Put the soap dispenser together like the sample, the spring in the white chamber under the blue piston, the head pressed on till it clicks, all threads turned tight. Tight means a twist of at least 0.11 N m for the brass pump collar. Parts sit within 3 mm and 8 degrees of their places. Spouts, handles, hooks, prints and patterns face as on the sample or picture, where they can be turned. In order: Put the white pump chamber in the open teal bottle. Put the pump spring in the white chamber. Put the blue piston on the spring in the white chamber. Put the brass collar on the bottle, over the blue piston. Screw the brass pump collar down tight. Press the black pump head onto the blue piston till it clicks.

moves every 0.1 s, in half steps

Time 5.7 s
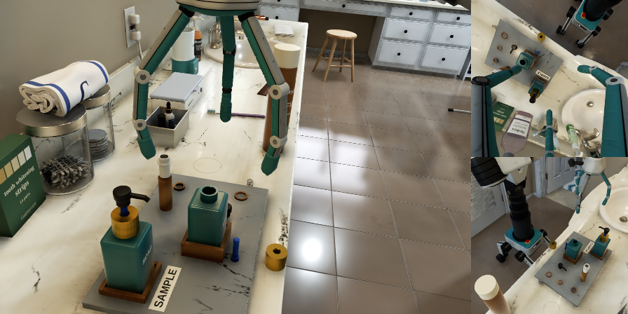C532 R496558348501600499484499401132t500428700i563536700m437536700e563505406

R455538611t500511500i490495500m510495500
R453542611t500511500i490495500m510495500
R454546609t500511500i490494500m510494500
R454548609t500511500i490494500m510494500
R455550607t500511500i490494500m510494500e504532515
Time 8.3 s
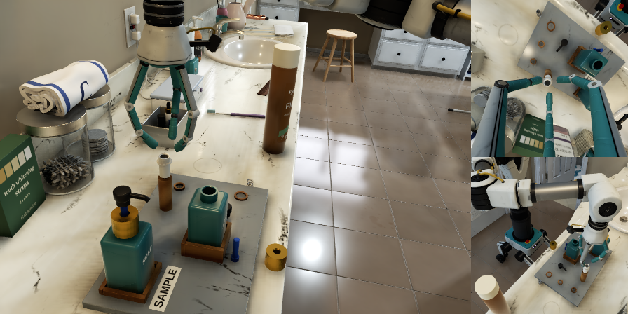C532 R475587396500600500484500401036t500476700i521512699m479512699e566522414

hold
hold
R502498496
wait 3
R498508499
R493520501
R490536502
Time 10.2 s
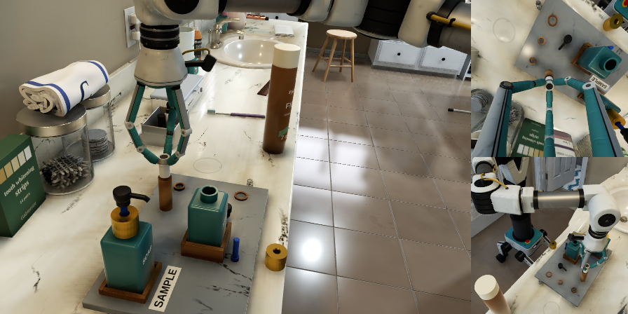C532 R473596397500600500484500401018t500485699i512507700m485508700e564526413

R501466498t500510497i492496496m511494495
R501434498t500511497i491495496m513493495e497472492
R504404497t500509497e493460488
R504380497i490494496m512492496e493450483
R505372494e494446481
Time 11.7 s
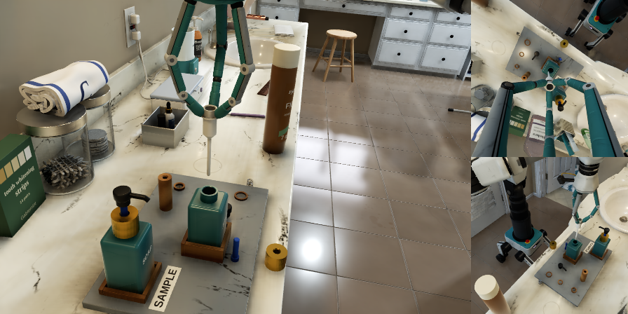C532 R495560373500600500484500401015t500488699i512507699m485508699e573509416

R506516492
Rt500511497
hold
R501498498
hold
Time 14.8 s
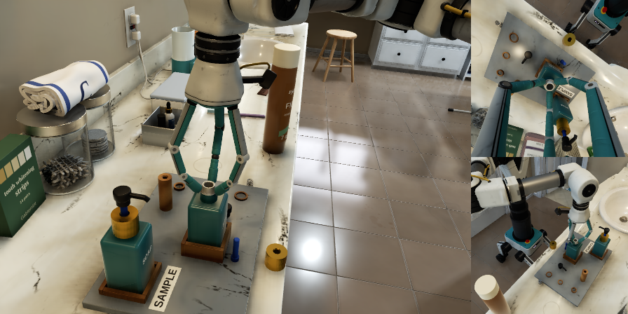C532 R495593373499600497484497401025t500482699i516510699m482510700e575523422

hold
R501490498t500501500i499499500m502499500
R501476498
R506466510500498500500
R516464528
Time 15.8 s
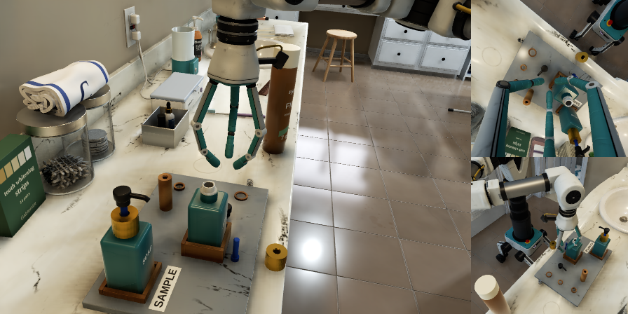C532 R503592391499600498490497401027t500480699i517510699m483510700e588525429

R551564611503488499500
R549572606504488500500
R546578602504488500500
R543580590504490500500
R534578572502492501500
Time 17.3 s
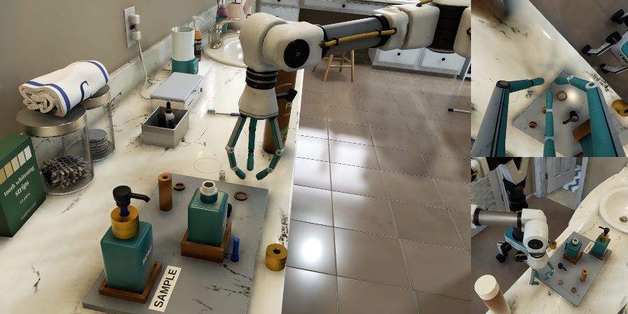C532 R516618422500600500502500400027t500480699i517510699m483510700e607536436

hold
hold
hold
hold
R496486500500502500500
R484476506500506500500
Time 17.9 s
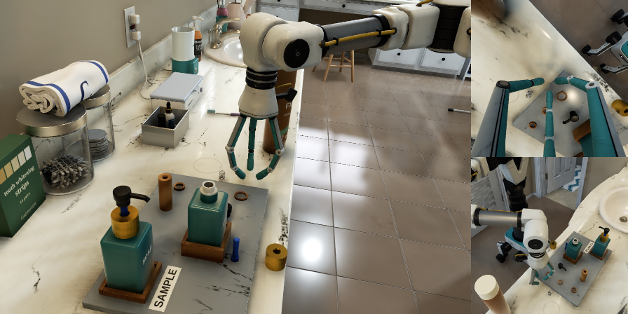C532 R516618422500600500501500400027t500480699i517510699m483510700e607535436

R456470517500514500500e461484490
R431476527500520500500
R421492530500524500500
R429508528502522501500
R455518518502514501500
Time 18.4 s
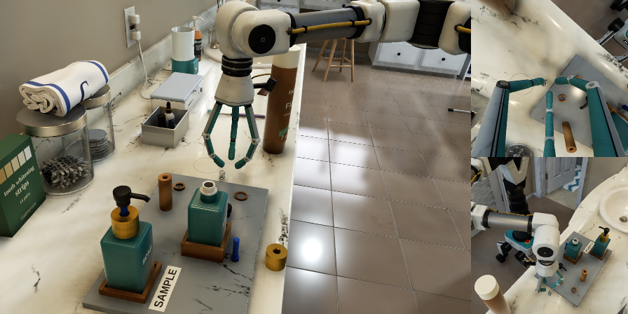C532 R503615427500600500488500401027t500480699i517510699m483510700e595533433

R480520510502508501500
hold
R503506499
hold
hold
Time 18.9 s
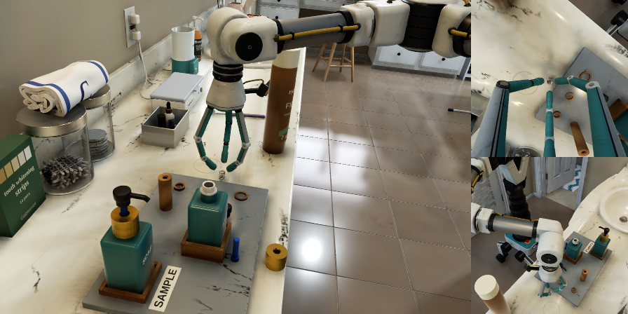C532 R500618428500600500485500401027t500480699i517510699m483510700e592535431

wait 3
R502504496
R502514496
R503524499
R503526499t500502500i498499500m503498500
R503522499t500504500i496498500m505497500
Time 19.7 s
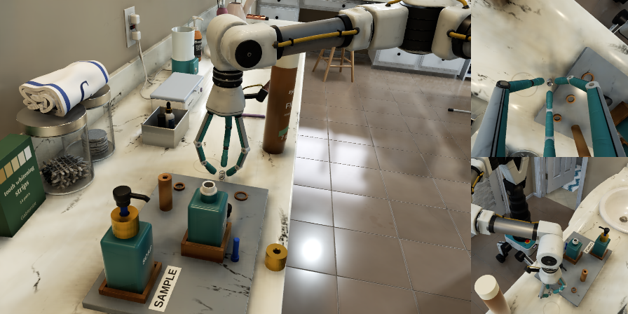C532 R500622429500600500484500401026t500481699i517510699m483510700e592536431

R502516496i496498500
Rt500504500i496498500m505497500
Rt500504500i496498500m505497500
Rt500504500i496498500m505497500
Rt500504500i496498500m505497500
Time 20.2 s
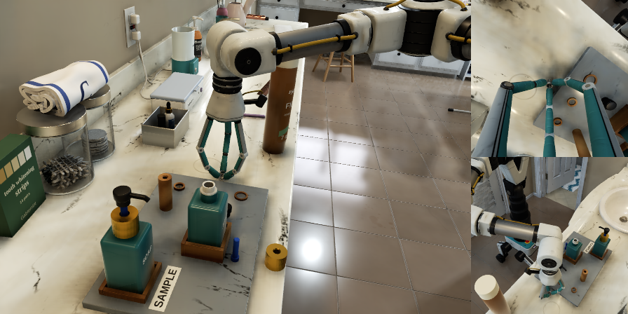C532 R500624428500600500485500401011t500487699i511507700m491505700e592537431

Rt500501500i498499499m503498499
R503496499t500505498i493496497m508496496
R504486497t500509497i488493495m513493494
R501470494500498500500t500510496i487492495m514492494
R499444475500496500500
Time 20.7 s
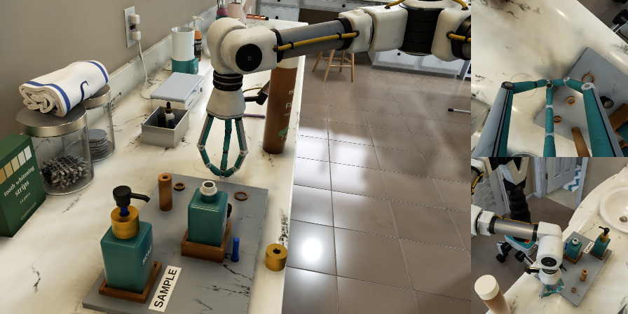C532 R500622428500600500485500401009t500488699i510506699m492505699e592536431

R496424454500492500500
R495410429500490500500e489468495
R494408412500488500500
R493410403500486500500
R492416398500486500500
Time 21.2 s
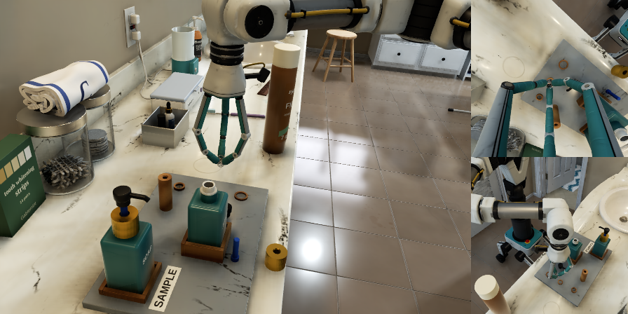C532 R499604412500600500493500400009t500488699i510506699m492505699e590530430

R491420395500486500500
R491422391500486500500e464466478
R491426391499484497500
R490428388498484499500
R491438387498486499500
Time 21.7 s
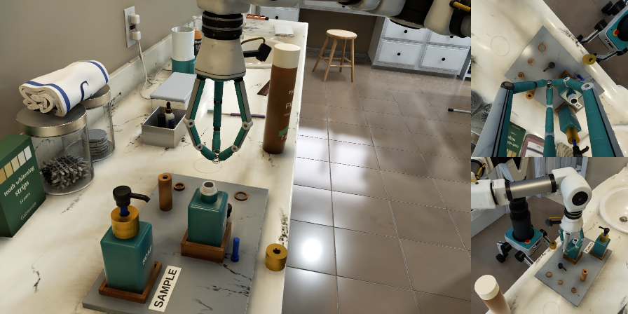C532 R496588390500600500504500400009t500488699i510506699m492505699e582523426

R490448388500488500500
R493468403500490500500e459480471
R495486422500492500500
R499506453
R498512477i487493494
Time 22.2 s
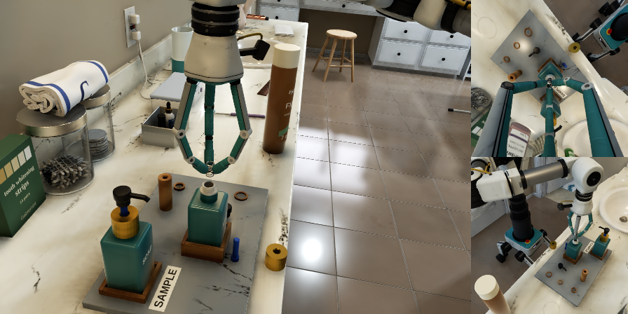C532 R494584372500600500511500401009t500488699i510506699m492505699e573519420

R502512492
hold
hold
hold
R503498499
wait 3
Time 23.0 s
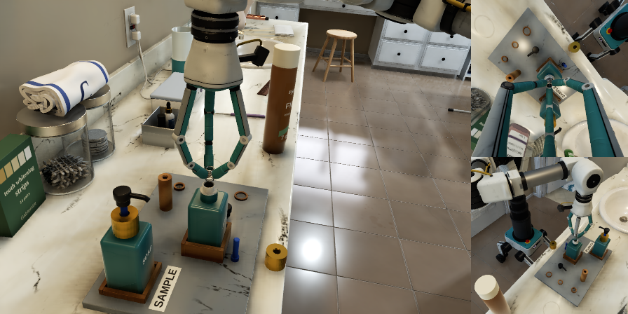C532 R495586372500600500510500401009t500488699i509506699m492505699e573520420

R501502498
R499508497
R499514497
R500516496
R502516496
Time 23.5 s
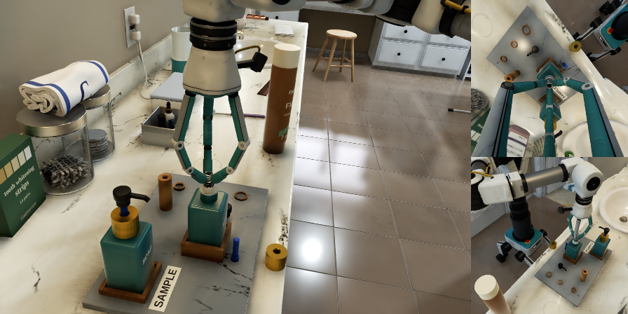C532 R494588372500600500510500401009t500488699i509506699m492505699e573521420

R502514496
hold
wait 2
R504498497
hold
Rt500507498i491494497m510494496
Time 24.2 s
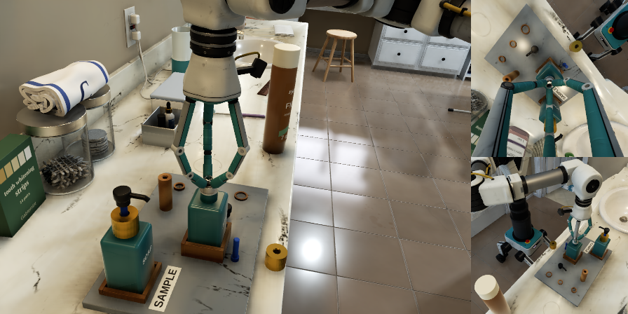C532 R494590372500600500510500401009t500488699i509506699m492505699e573522420

Rt500502499i497498499m503498499
R501496498t500499500i501500500m499500500
Rt500499500i501501500m499501500
Rt500498500i501501500m498501500
Rt500498500i502501500m498501500
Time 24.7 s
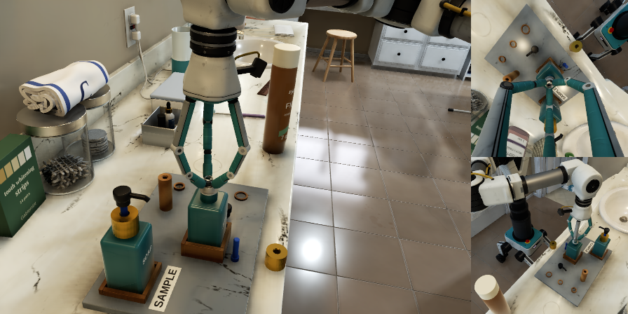C532 R494590372500600500510500401013t500486699i511507699m490506700e573522420

Rt500496500i503502500m497502500
Rt500498500m495503500
Rt500498500i502501500
R502494496i502501500
R502484496t500499501
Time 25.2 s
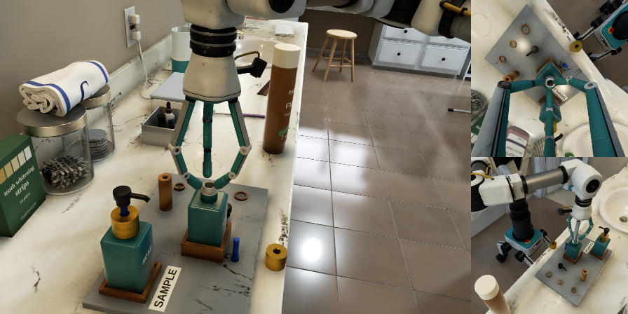C532 R494590372500600500510500401022t500482699i515509699m485509700e573522420

R504472497
R512466493
R523470485500502500500
R542498474500504500500
R554534466500508500500e523512518
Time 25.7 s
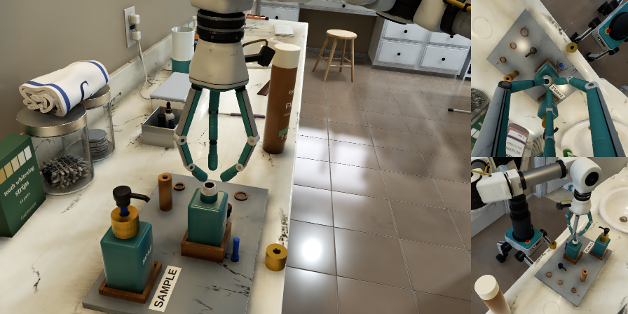C532 R497585370500600500510500400023t500482700i516509699m485509700e574520420

R559572464500510500500e525526521
R553594468500510500500e520536519
R538596476500508500500e510540512
R523584485500506500500e504534506
R511560492e501524503
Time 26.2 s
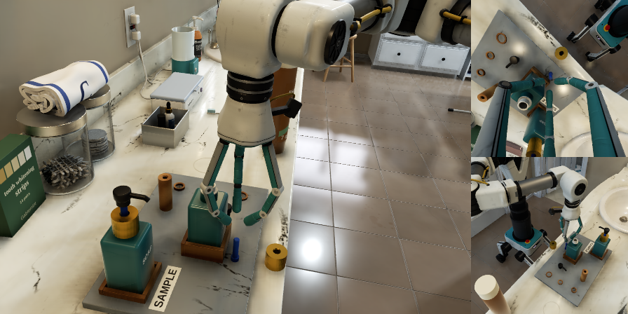C532 R507603365500600500503500400023t500482700i516509699m485509700e577527423

R506538496500502500500e503520504
R504518497
hold
hold
hold
hold
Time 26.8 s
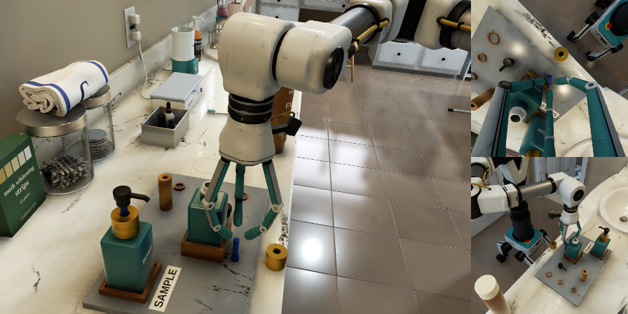C532 R507608364500600500502500400023t500482700i516509699m485509700e577529424

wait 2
R501506498
R501516498
R501526498
R501526498t500503500i498499500m503498500
R501522498t500506500i496498500m505497500
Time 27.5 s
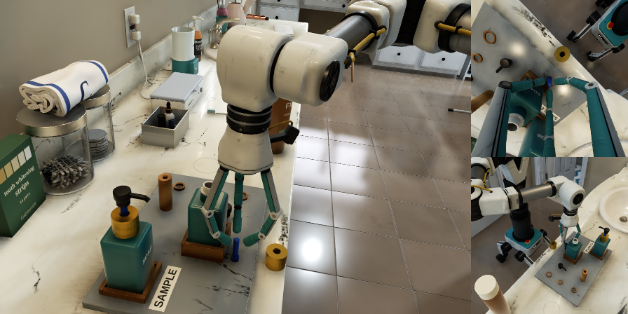C532 R507613365500600500502500400020t500484700i515509699m486508700e577531424

R502516496
R502510496t500506500i496498500m505497500
Rt500506500i497497500m505497500
Rt500506500i497497500m505497500
Rt500502500i496497500m501500500
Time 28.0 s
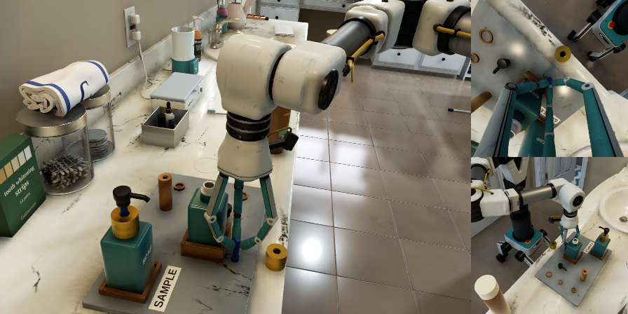C532 R507615364500600500502500400007t500492700i511506700m492505700e577532423

Rt500505498i495497498m506497497
R501496498t500509496i489494495m512493494
R501484498t500511495i487493494m514491493
R501468498t500508497i489494496m511493496
R501440498500492500500i489494496
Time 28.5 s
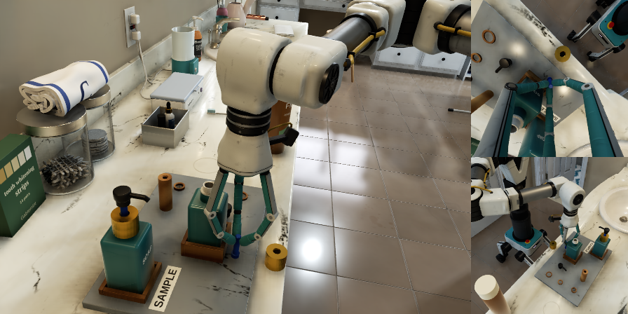C532 R507612365500600500502500400005t500493699i510506699m493504699e577531424

R498418499500484500500
R495402502500472500500t500508497i488493495m512494495e502458496
R488400506500464500500
R485404508500458500500t500509497m512493495
R479408512501458498500i487493495
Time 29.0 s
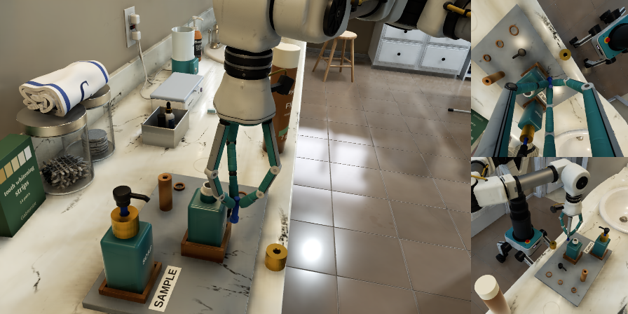C532 R505592366500600500525500403005t500493699i510506699m493504699e577523423

R472412516501456498500m513493494
R467414517500458500500i487493494
R463424522500460500500i486492494
R462438524500466500500t500510496m514493494e485478486
R467468522502472501500
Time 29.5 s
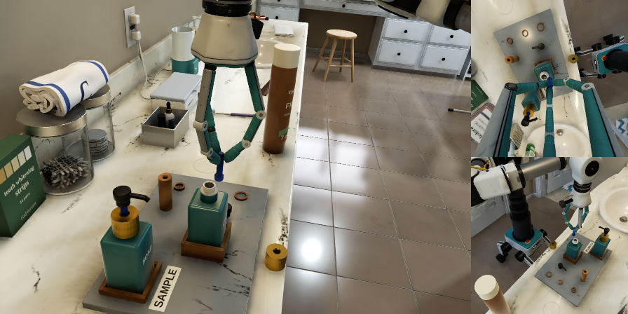C532 R497576371500600499552499415005t500493699i510506699m493504699e574518420

R472498516502480501500i485492494m514492494
R484516510502486501500
R494520504t500510496m515492493
Ri484492493
Rt500511496
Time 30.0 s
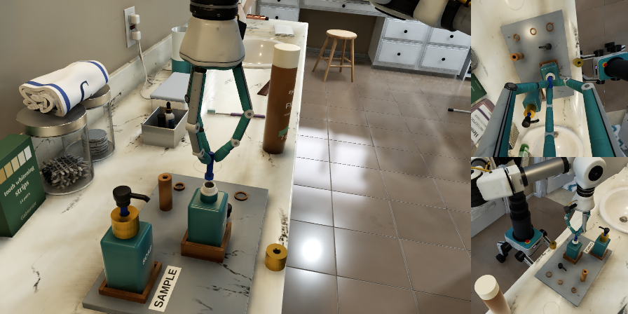C532 R494579373500600500559500419004t500493699i510506699m493504699e573518419

R502500496
hold
hold
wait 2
R501504498497500496500
R499512497497500492500
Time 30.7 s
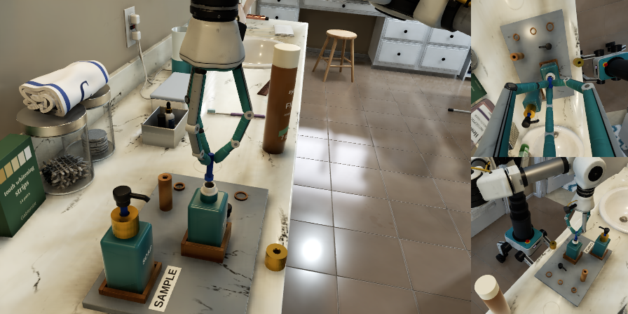C532 R494579373500600500559500419004t500493699i509506699m493504699e573519419

R499520497497500492500
R500524496
R502524496t500510496i484491493m516493493
R503524499
R501526498
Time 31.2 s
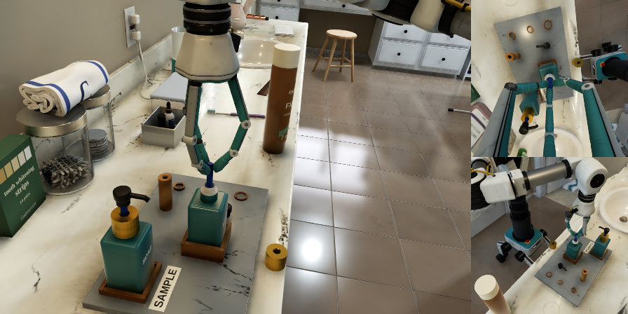C532 R494584372504600499559497419004t500493699i509506699m493504699e571521418

R501524498
R501516498
hold
R503508499
hold
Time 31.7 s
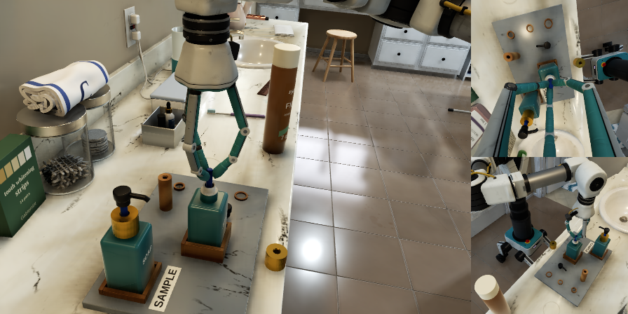C532 R494587372504600499559497419004t500494698i510506699m494504699e571522418

hold
R503502499t500505498i492495497m508496497
R503498499t500501500i500500501m501500500
R503496499t500499500i501500500m499500500
Rt500498500i501501500m499500500
Rt500498500i501501500m499501500
R504498497500500500500t500497500i502501500m498501500
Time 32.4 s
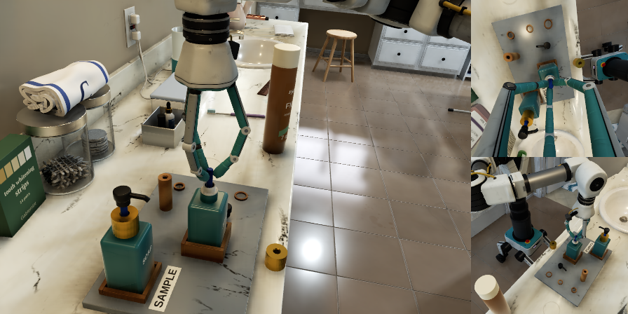C532 R494586373504600499559496419009t500491699i512507699m491505699e571522418

Rt500493500i505502500m494503500
Rt500493501
Ri502501500m496502500
R501494498t500496500i501501500m497502500
R501482498t500491500i505503500m493504500
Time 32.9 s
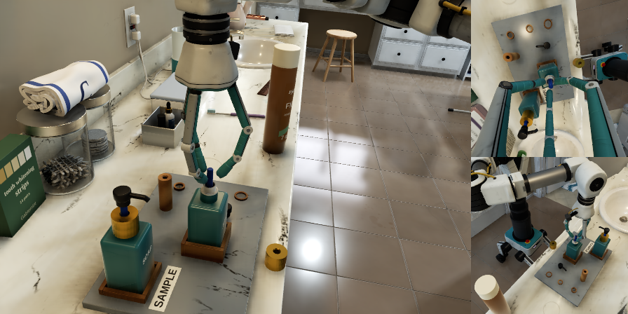C532 R494586372504600498559496419022t500483699i516509699m485508699e571522418

R504472497t500487500i510506500m488507500e501486498
R516472494500502500500t500487500i511506500m489507500e511486505
R533486492502504501500e522494515
R560516487502510501500t500497500e536508526
R581546484501516503500m499500500e552524539
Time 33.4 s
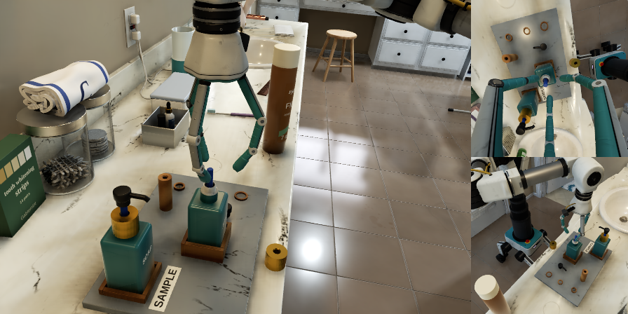C532 R498584372504600499557497418052t500467699i528516699m473516699e574520420

R596572480501520503500e561532543
R602588478501522503500
R597596478501524503500
R589598481501524503500
R574596485501520503500
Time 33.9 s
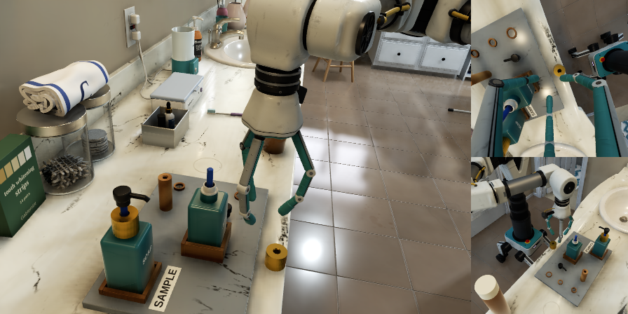C532 R518602368501600500543499410052t500468699i528516699m472516699e587528429

R555586487501516503500
R531566491
R514544494
R506522496500502500500
hold
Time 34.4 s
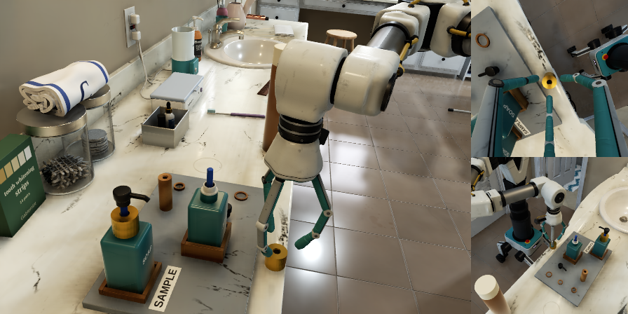C532 R525616367500600500536500407052t500468699i528516699m472516699e590534431

R501500498
Re504494502
hold
hold
hold
